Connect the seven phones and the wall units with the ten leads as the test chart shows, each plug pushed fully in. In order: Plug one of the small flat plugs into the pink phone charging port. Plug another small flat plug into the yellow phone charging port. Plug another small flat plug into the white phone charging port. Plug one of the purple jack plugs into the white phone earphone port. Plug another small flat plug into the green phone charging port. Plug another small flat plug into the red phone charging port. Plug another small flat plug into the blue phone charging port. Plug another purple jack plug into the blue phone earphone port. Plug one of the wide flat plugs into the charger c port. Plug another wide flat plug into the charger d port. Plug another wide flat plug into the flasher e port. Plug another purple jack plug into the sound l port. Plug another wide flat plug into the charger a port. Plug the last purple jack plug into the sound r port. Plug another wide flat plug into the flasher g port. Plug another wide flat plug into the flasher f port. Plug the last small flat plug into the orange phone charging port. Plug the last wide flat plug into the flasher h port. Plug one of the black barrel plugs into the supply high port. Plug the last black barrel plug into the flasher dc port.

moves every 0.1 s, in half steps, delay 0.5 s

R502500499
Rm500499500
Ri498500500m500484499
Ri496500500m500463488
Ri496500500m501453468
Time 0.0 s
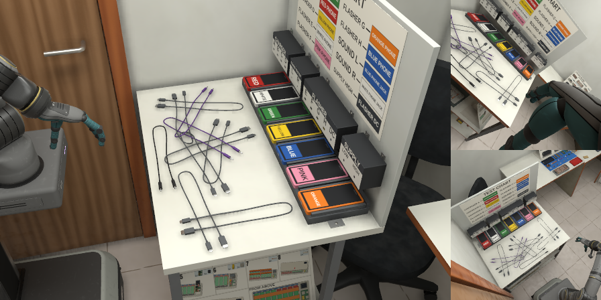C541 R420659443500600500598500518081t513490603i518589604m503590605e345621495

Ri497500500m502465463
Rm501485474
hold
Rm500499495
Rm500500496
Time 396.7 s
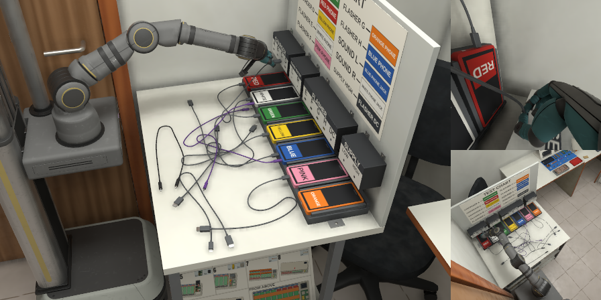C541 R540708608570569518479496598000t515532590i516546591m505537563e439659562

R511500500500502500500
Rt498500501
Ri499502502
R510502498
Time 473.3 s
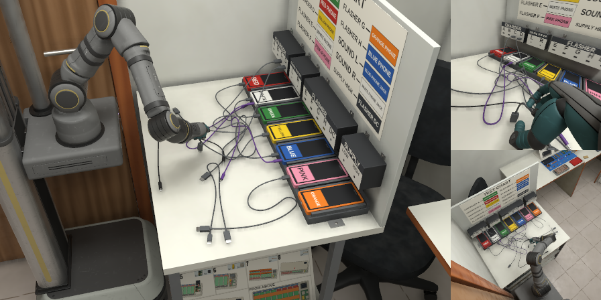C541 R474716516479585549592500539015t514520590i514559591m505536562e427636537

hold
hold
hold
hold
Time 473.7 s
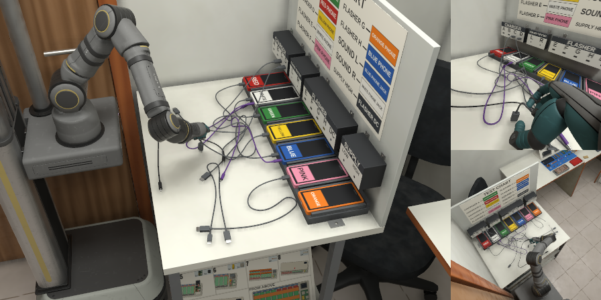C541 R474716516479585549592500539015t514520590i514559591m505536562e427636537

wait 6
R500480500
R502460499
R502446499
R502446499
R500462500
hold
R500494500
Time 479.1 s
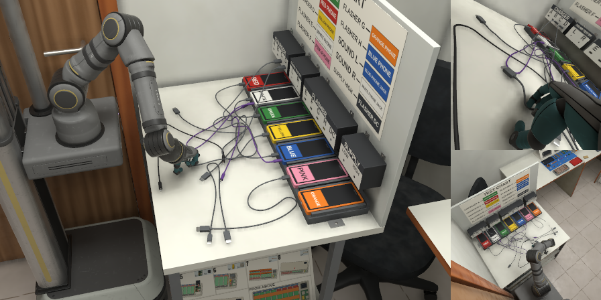C541 R469738507490599510573500568016t514520590i514559591m505536562e432640535

R496500495534500540500
R497502497534502540500
R497504497532502539500
R497504499527502532500
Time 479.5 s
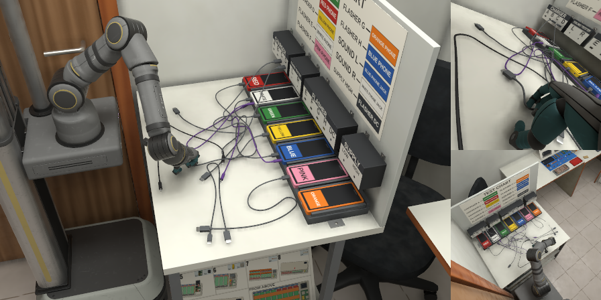C541 R468738507478595521574502568016t514520590i514559591m505536562e436645533

R497504499521502524500
R500506500513502514500
R500508500
R503506503
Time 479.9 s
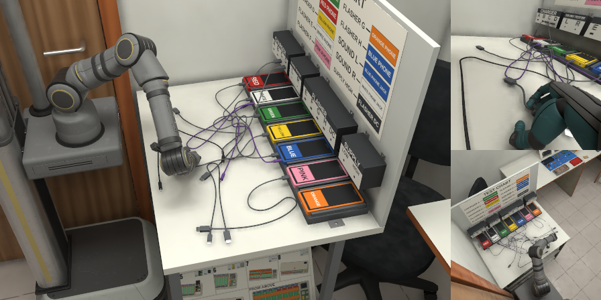C541 R466737507460583538573505568016t514520590i514559591m505536562e440652528

R506504504
R509502507
R511502510
R511502510
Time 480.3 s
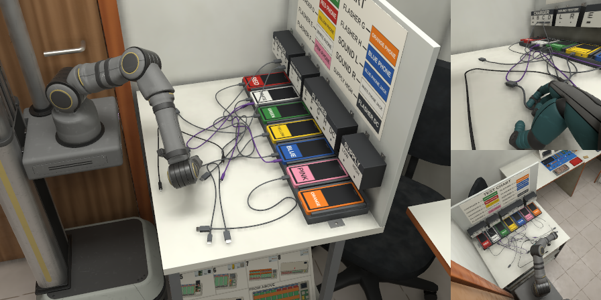C541 R466738507449572547573507568016t514520590i514559591m505536562e443659522

R511500510
R509496511i499500500
R508488509
R505474507498500496500
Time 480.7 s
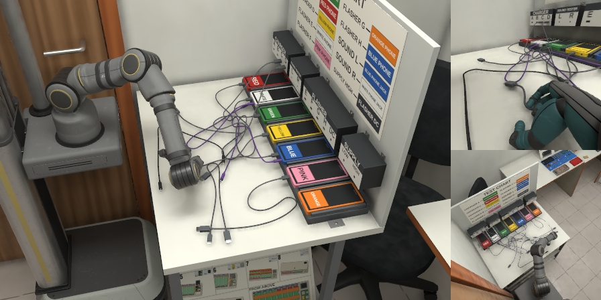C541 R467738508450572548573507568015t514520590i514559591m505536562e443660522

R503464501497500493500
R500470500
hold
hold
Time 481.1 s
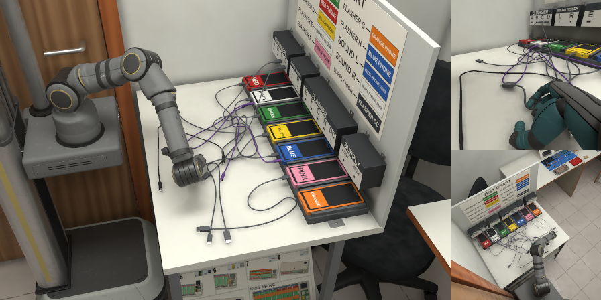C541 R468738509449572548573507568015t514520590i514559591m505536562e443660523

R500498500
hold
hold
hold
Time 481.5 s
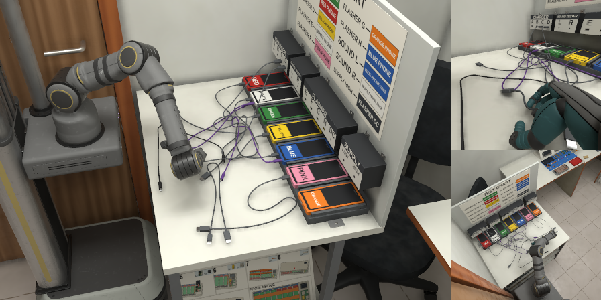C541 R469733510452574546574505568015t514520590i514559591m505536562e442656525

hold
hold
Ri502496502
hold
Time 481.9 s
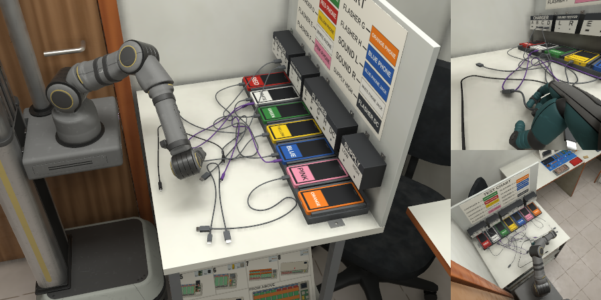C541 R469733510452574547573505568015t514520590i514559591m505536562e442655525

Ri502498502
Ri502501502
Ri502508503
hold
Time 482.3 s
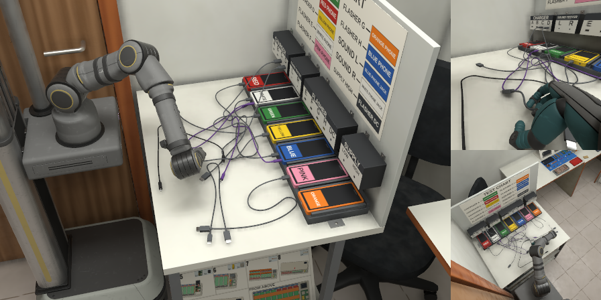C541 R469733510452574547573505568015t514520590i514559592m505536562e442655525

Ri501507502
Ri500504502
Ri500503502
Ri500503502
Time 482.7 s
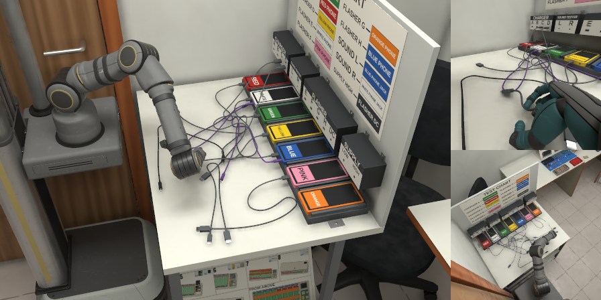C541 R469733510452574547573505568014t514520590i517557595m505536562e442655525

Ri500503501
Ri500503501
Ri500503501
hold
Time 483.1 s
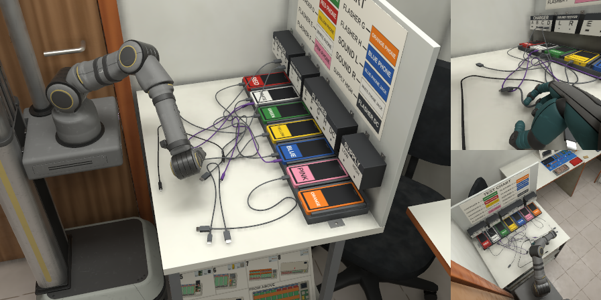C541 R469733510452574547573505568019t514519590i518565598m505536562e442655525

Ri500502501
Ri500502501
Ri500502501
Ri500502501
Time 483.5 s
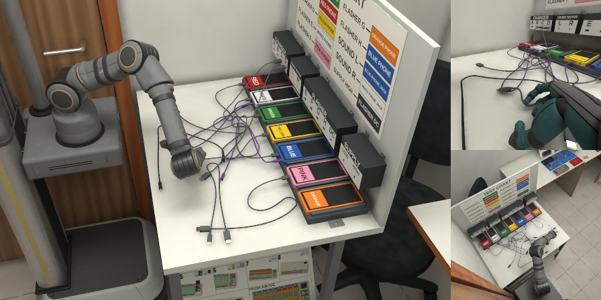C541 R469733510452574547573505568021t514519590i518569600m505536562e442655525

Ri500503501
hold
Ri500503501
Ri500503501
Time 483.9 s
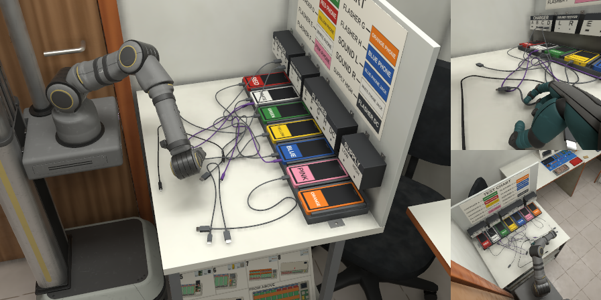C541 R469733510452574547573505568022t514519590i518571601m505536562e442655525

Ri500503501
Ri500503501
Ri500503500
Ri500504500
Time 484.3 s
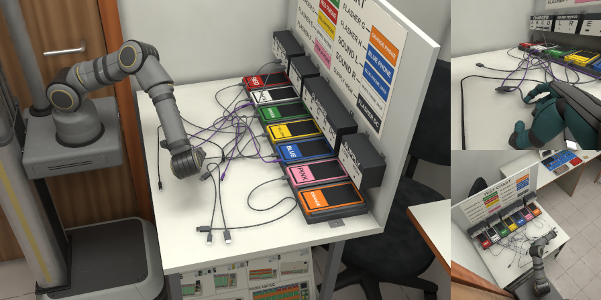C541 R469733510452574547573505568024t514519590i518575602m505536562e442655525

hold
Ri500503500
Ri500503500
hold
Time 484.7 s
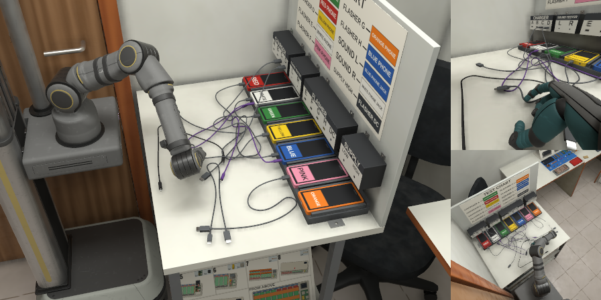C541 R469733510452574547573505568026t514519590i518579603m505536562e442655525

Ri500502500
Ri500502500
Ri500502500
Ri500502500
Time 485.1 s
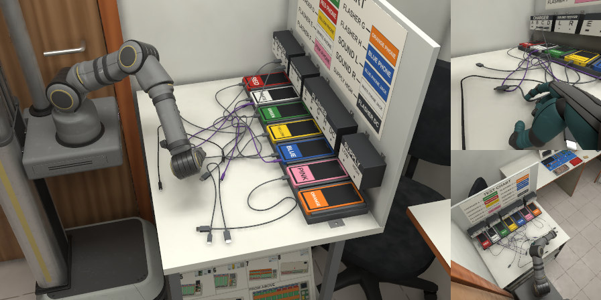C541 R469733510452574547573505568027t514519590i518582603m505536562e442655525

Ri500502500
Ri500503500
Ri500503500
Ri500503499
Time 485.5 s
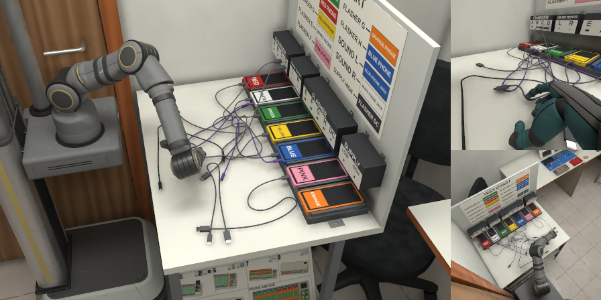C541 R469733510452574547573505568029t514519590i518586603m505536562e442655525

Ri500504499
hold
hold
Ri500503499
